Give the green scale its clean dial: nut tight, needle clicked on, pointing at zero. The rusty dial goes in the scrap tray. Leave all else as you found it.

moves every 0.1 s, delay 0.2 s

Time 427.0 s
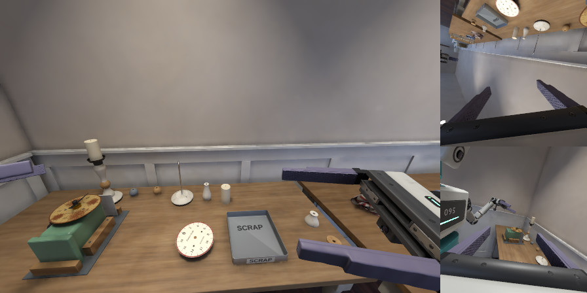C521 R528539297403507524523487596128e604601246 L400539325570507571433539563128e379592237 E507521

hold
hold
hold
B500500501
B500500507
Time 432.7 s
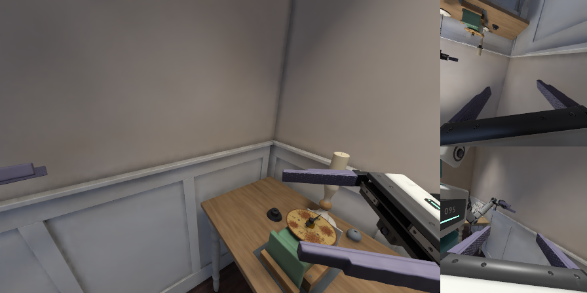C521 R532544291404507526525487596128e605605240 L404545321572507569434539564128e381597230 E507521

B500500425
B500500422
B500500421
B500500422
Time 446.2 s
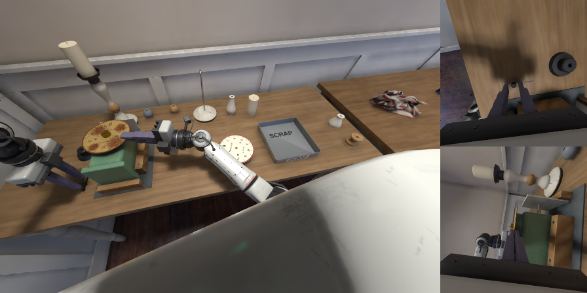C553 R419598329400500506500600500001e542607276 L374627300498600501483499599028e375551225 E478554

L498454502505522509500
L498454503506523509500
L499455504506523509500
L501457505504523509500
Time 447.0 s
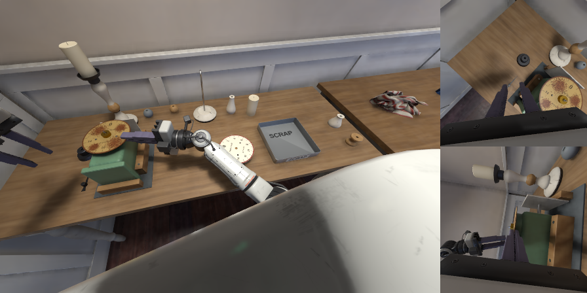C553 R419598329400500506500600500001e542607276 L375590304482596523548488587034e372538216 E478554

L525496520493524500500
L526500522492524499500
L526501522492524499500
L527500522492524499500
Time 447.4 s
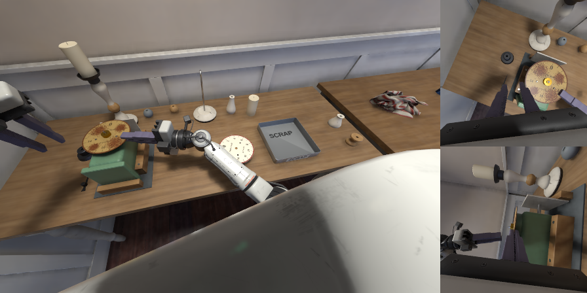C553 R419598329400500506500600500001e542607276 L384586312490597520577495563034e374535225 E478554

L526500521492524499500
L525501521492524499500
L525501520492523499500
L523502519493521500500
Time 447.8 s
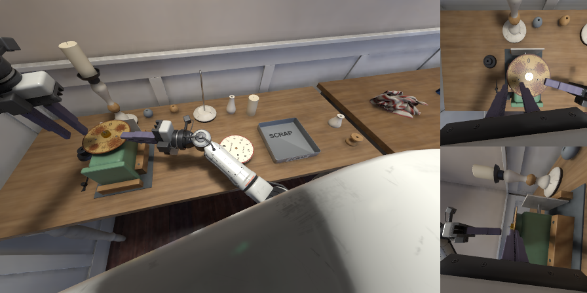C553 R419598329400500506500600500001e542607276 L396586322497599510595499532034e380534241 E478554

L517509514495516500500
L510516509497510500500
L504517504499505500500
L501514501
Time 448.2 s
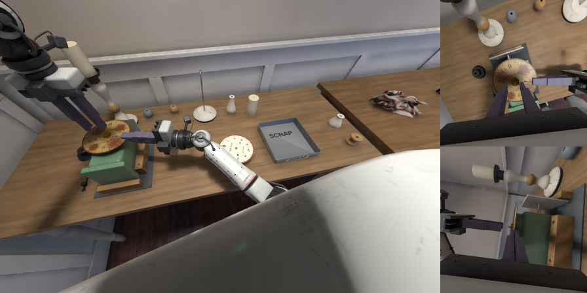C553 R419598329400500506500600500001e542607276 L404589329500600500600500504034e390533255 E478554

L500508500
L500503500
hold
hold
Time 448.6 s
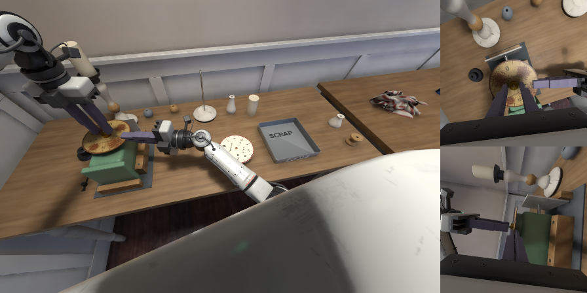C553 R419598329400500506500600500001e542607276 L405594330500600500600500501034e391536257 E478554

L500502501
L500504502
L500507501
L500508500
hold
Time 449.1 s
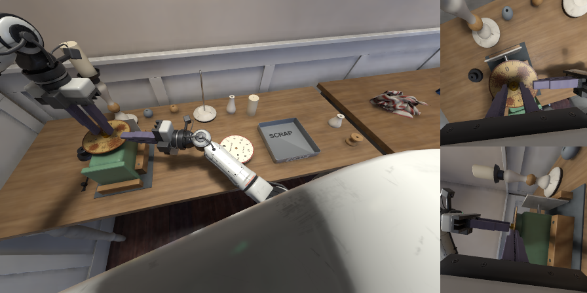C553 R419598329400500506500600500001e542607276 L405594330500600500600500501034e391536257 E478554

L500501500500500500466
hold
hold
hold
hold
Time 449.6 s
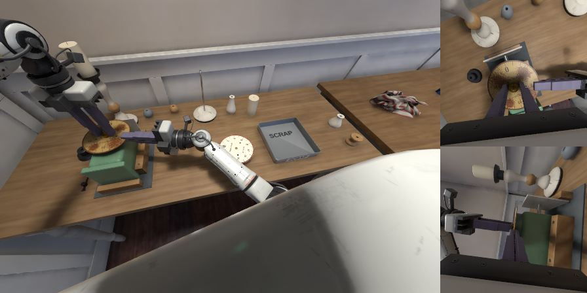C553 R419598329400500506500600500001e542607276 L405596330500600500600500501034e391537256 E478554

hold
L500500501500496500500
L500500501500476500500
L500500501500454500500
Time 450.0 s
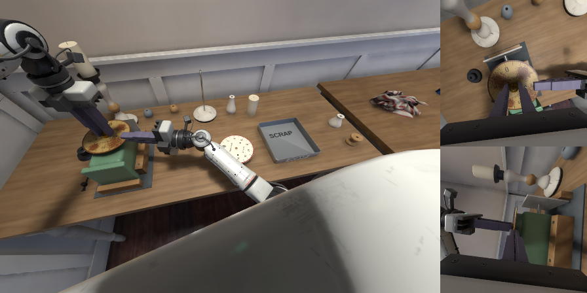C553 R419598329400500506500600500001e542607276 L405596330500600500600500501025e391537256 E478554

L500500501500444500500e499498499
L500500501501443500500
L500500501501443500500
L500500501501443500500
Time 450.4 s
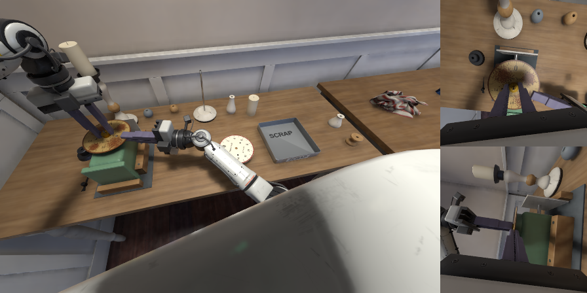C553 R419598329400500506500600500001e542607276 L405596330500600500583500555025e392537257 E478554

L500500501501442500500
L500500501501442500500
L500500501501443500500
L500500501501443500500
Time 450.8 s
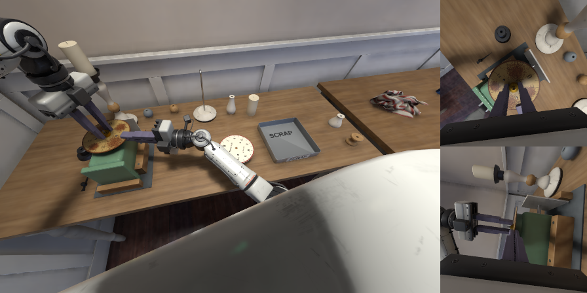C553 R419597329400500506500600500001e542607276 L405596330500600500511500599025e391537257 E478554

L500500501501443500500
L500500501501443500500
L500500501501442501500
L500500501501442501500
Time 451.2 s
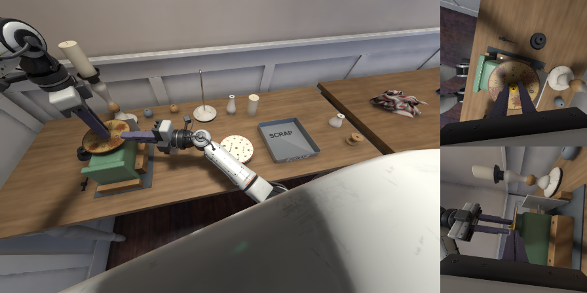C553 R419597329400500506500600500001e542607276 L405596330500600500432501573025e391537257 E478554

L500500502501443501500
L500500502500443500500
L500500501500443500500
L499500501501443501500
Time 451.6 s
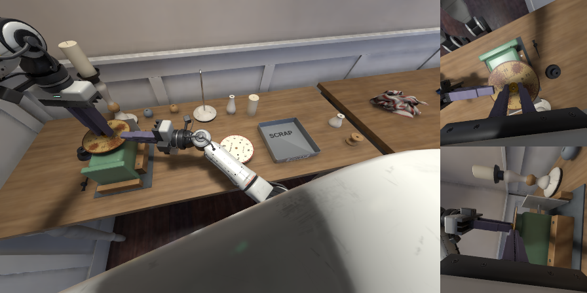C553 R419597329400500506500600500001e542607276 L405596330500600500400500495025e391538257 E478554

L499500501501442501500
L499500501500442501500
L499500501500443500500
L499500501500443500500
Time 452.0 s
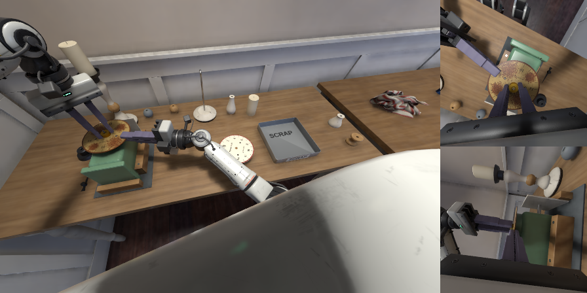C553 R419597329400500506500600500001e542607276 L405596330500600500440500420025e391539257 E478554

L499500501500442501500
L499500501500442501500
L499500501500443500500
L499500501500447500500
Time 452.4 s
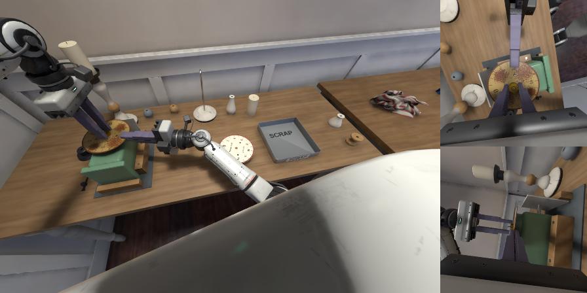C553 R419597329400500506500600500001e542607276 L405596330500600500522500402025e392539257 E478554

L499500501500467500500
L499500501500488500500
hold
hold
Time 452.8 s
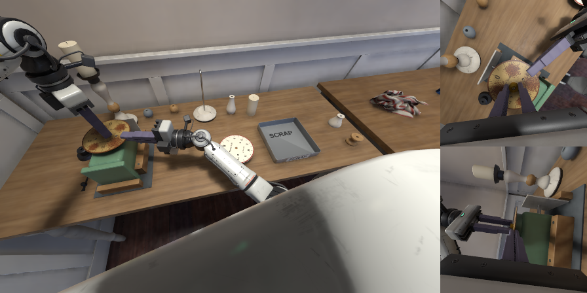C553 R419597329400500506500600500001e542607276 L405596330500600500581499441025e392540257 E478554

L500500500500500500500
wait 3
L500500500500500500510
L500500500500500500509
hold
hold
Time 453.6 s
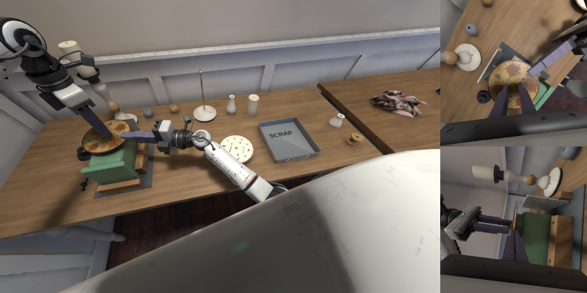C553 R419597329400500506500600500001e542607276 L405596330500600500582499443025e392540257 E478554

L500500500500502500500
L500500500500521500500
L499500500500544500500
L499500500500556500500
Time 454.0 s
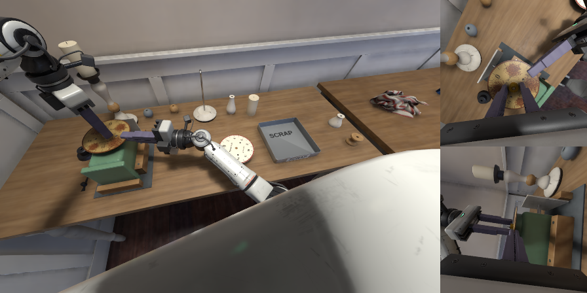C553 R419597329400500506500600500001e542607276 L405596330500600500579499439035e392540257 E478554

L500500500500559500500
L500500500500559500500
L500500500500559500500
L500501500500560500500
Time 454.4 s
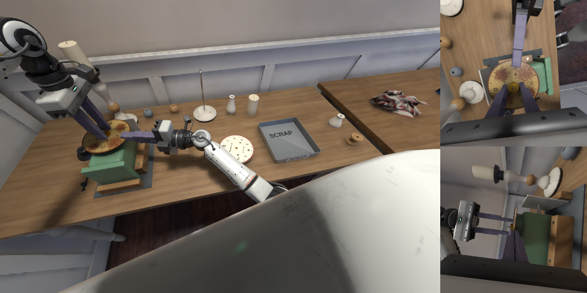C553 R419597329400500506500600500001e542607276 L405596330500600499507499400034e392539257 E478554

L500501500500560500500
L500500500500559500500
L500499500500559500500
L500500500500559499500
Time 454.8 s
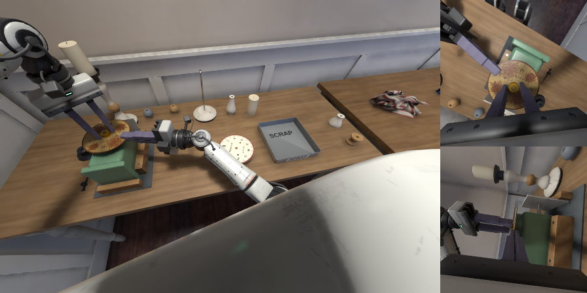C553 R419597329400500506500600500001e542607276 L405596330500600500426499432034e392539257 E478554

L500500500500559499500
L499500500500559500500
L500500500500559500500
L500500500500559500500
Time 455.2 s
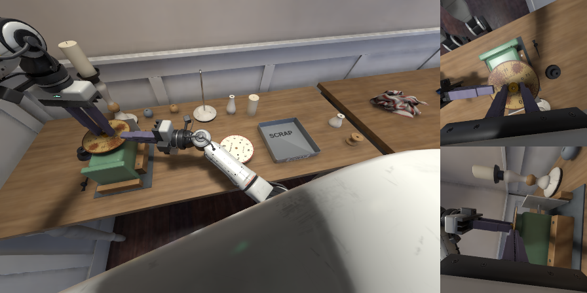C553 R419597329400500506500600500001e542607276 L405596330500600500401500515034e391538256 E478554

L500500500500559500500
L500500500500559500500
L500500500500559500500
L500500500500559500500
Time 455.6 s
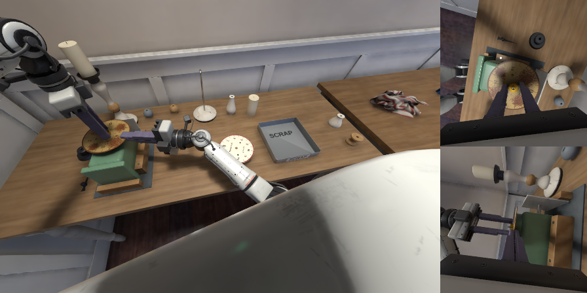C553 R419597329400500506500600500001e542607276 L405596330500600500450500587034e391537256 E478554

L500500500500559500500
L500500500499560500500
L500500500499558500466
L501500500500539500500
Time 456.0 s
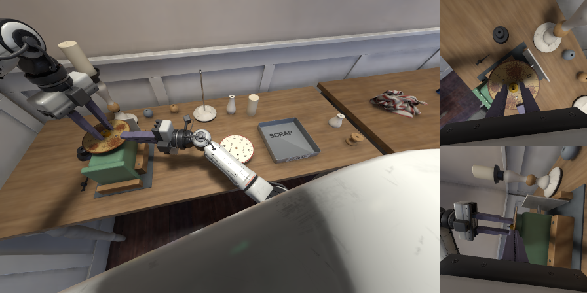C553 R419597329400500506500600500001e542607276 L405596330500600500537500593034e391537256 E478554

L500500500500515500500
L500500500500503500500
hold
L500500500
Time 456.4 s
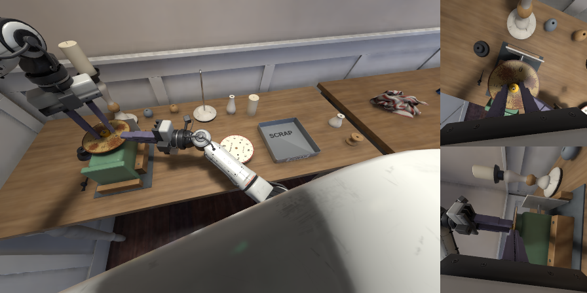C553 R419597329400500506500600500001e542607276 L405596330500600500575500567026e391537256 E478554

L500500500500498500500
L500500500500480500500
L500500500500456500500
L500500500500444500500
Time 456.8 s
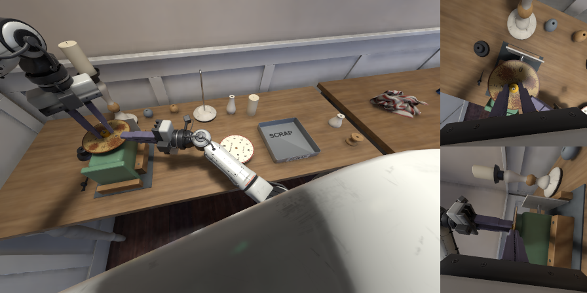C553 R419597329400500506500600500001e542607276 L405596330500600500571500570026e391537256 E478554

L500500500500441500500
L500500501500441500500
L500500501500441500500
L500500501500440500500
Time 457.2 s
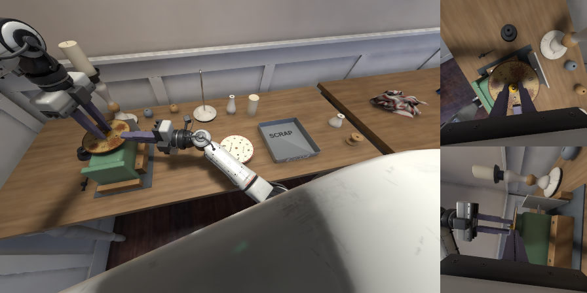C553 R419597329400500506500600500001e542607276 L405596330500600500496500600026e391537256 E478554

L500500501500440501500
L500500501500441500500
L500500501501441500500
L500500502501441500500
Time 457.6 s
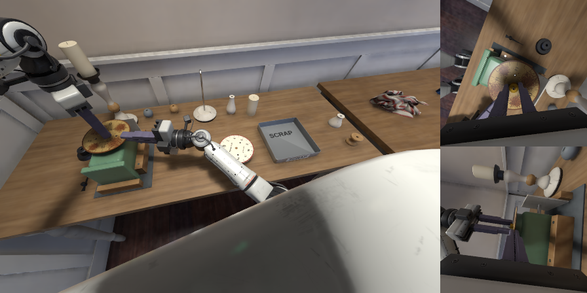C553 R419597329400500506500600500001e542607276 L405596330500600499419500559026e391538257 E478554

L500500502500441500500
L500500502500441501500
L499500502501440501500
L499500501501440501500
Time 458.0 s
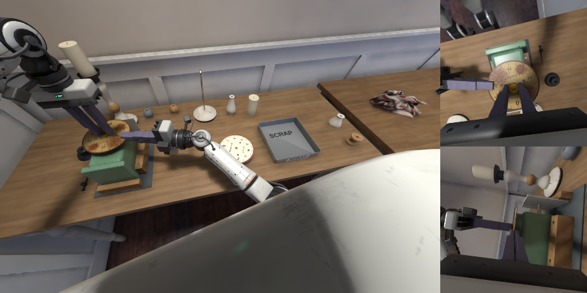C553 R419597329400500506500600500001e542607276 L405596330500600499403500474026e392538257 E478554

L499500501501441501500
L499500501500441501500
L499500501500441500500
L499500501500441500500
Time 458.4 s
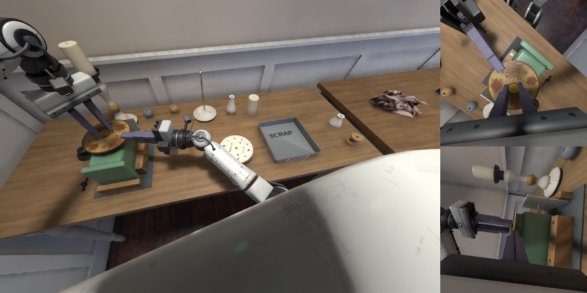C553 R419597329400500506500600500001e542607276 L405596330500600500460500408026e392539257 E478554

L499500501500440501500
L499500501500440501500
L499500501500442500500
L499500500500461500500
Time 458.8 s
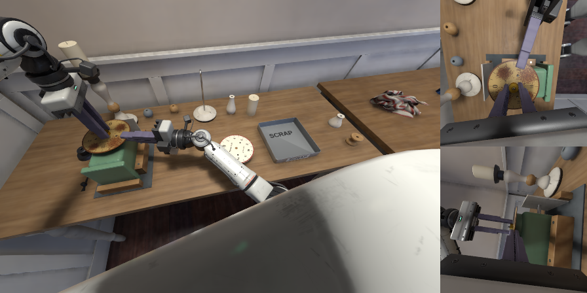C553 R419597329400500506500600500001e542607276 L405596330500600500547500412026e392540257 E478554

L499500500500485500500
L499500500500497500500
hold
L499500500500500500510
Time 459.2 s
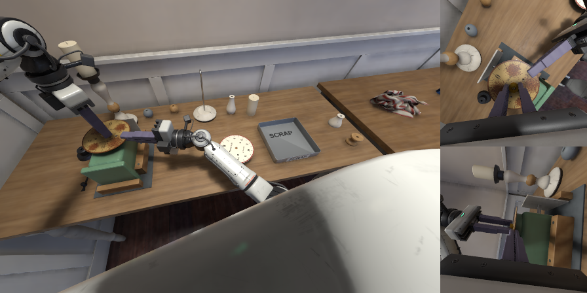C553 R419597329400500506500600500001e542607276 L405596330501600500582499442026e392541257 E478554

L499500500500500500508
hold
hold
L500500500500502500500
L501500500500521500500
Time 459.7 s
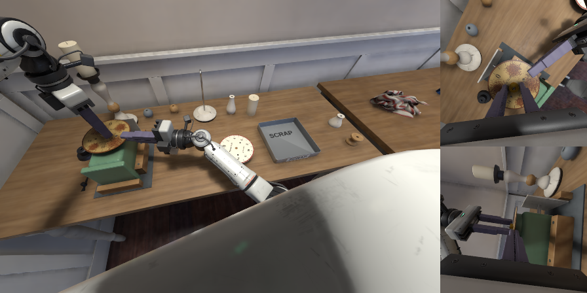C553 R419597329400500506500600500001e542607276 L405596330500600500582499443034e392541257 E478554

L501500500500544500500
L500500500500556500500
L500500500500559500500
L500500500500559500500
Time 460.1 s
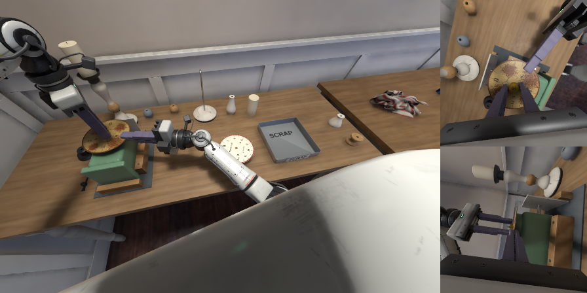C553 R419597329400500506500600500001e542607276 L405596330500600500559499419034e392540257 E478554

L500500500500559500500
L500500500500559500500
L500500500500559500500
L500500500500559500500
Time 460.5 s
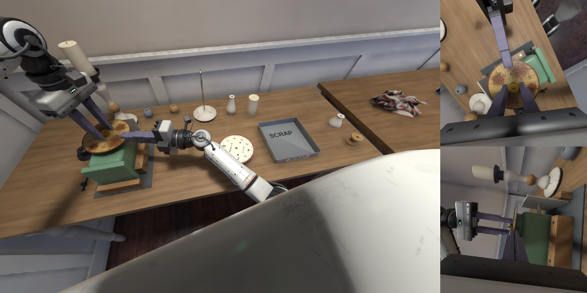C553 R419597329400500506500600500001e542607276 L405596330500600499474499403034e392539257 E478554

L500500500500559500500
L500500500500559500500
L500500500500559499500
L500500500500560499500
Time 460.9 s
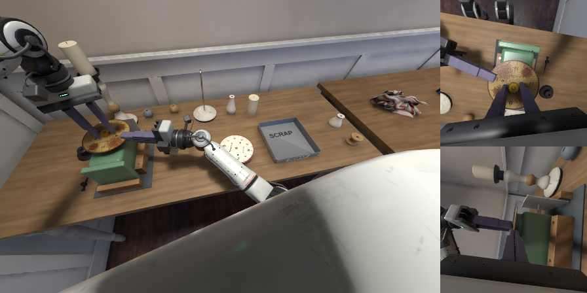C553 R419597329400500506500600500001e542607276 L405596330499600500408499460034e392538257 E478554

L499500500500560500500
L500500500500559500500
L500500500500559500500
L500500500500559500500
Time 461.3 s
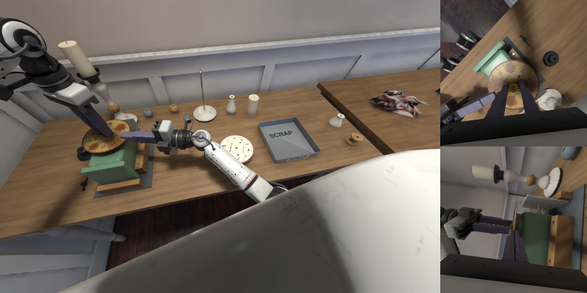C553 R419597329400500506500600500001e542607276 L405596330500600500412500547034e391538256 E478554

L500500500500559500500
L500500500500559500500
L500500500500559500500
L500500500499559500500
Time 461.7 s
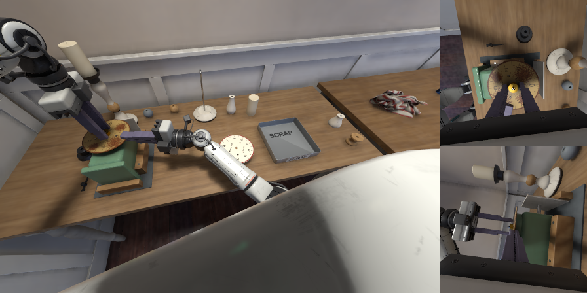C553 R419597329400500506500600500001e542607276 L405596330500600500482500598034e391537256 E478554

L500500500499558500466
L500500500500539500500
L500500500500515500500
L500500500500503500500
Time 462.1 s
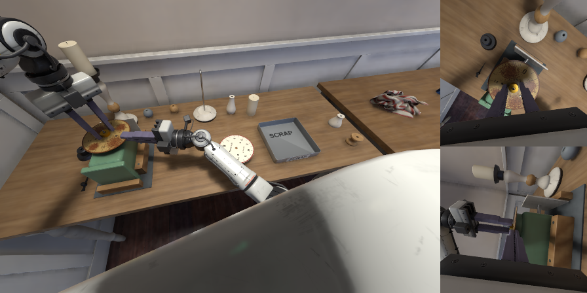C553 R419597329400500506500600500001e542607276 L405596330500600500565500576034e391537257 E478554

hold
hold
L500500500500498500500
L500500500500480500500
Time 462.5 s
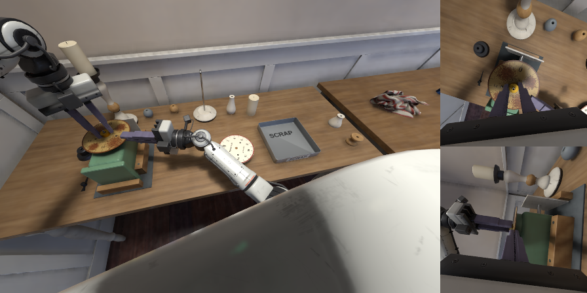C553 R419597329400500506500600500001e542607276 L405596330500600500575500566026e391537256 E478554

L500500500500456500500
L500500500500444500500
L500500500500441500500
L500500501500441500500
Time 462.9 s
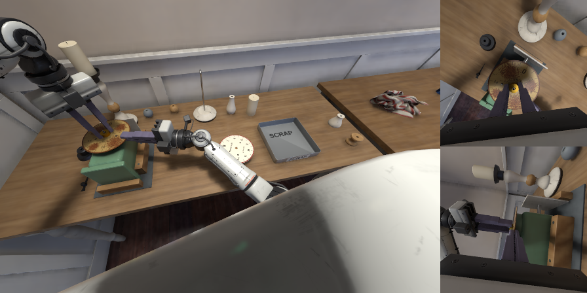C553 R419597329400500506500600500001e542607276 L405596330500600500549500587026e391537256 E478554

L500500501500441500500
L500500501500441501500
L500500501500440501500
L500500501501440500500
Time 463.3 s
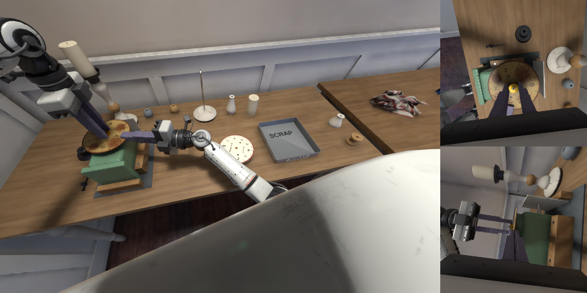C553 R419597329400500506500600500001e542607276 L405596330500600500463500593026e391537257 E478554

L500500501501441500500
L500500502501441500500
L500500502501441500500
L500500502501441501500
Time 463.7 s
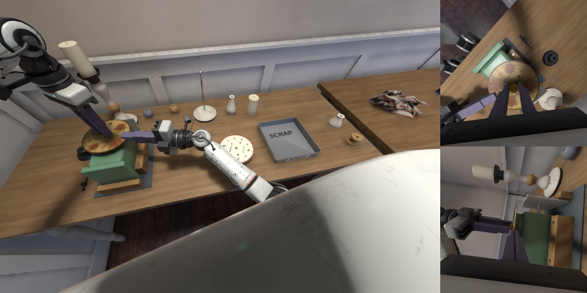C553 R419597329400500506500600500001e542607276 L405596330500600500404500529026e391538257 E478554

L499500502500440501500
L499500502500440500500
L499500501500441501500
L499500501500441501500
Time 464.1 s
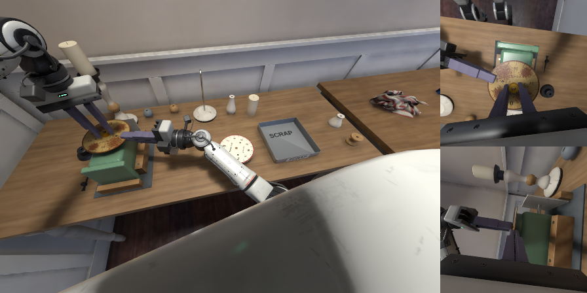C553 R419597329400500506500600500001e542607276 L405596330500600500418500443026e392539257 E478554

L499500501500441501500
L499500500500441501500
L499500500500440500500
L499500500500440500500
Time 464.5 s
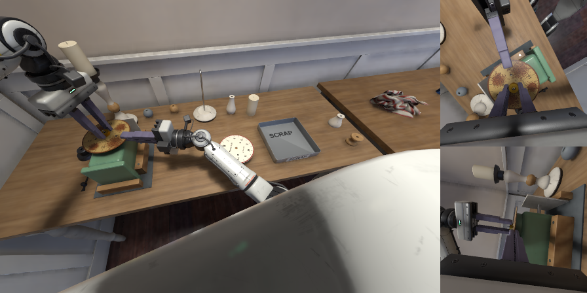C553 R419597329400500506500600500001e542607276 L405596330500600500493500400026e392540257 E478554

L499500500500442501500
L499500500500461501500
L499500500500485500500
hold
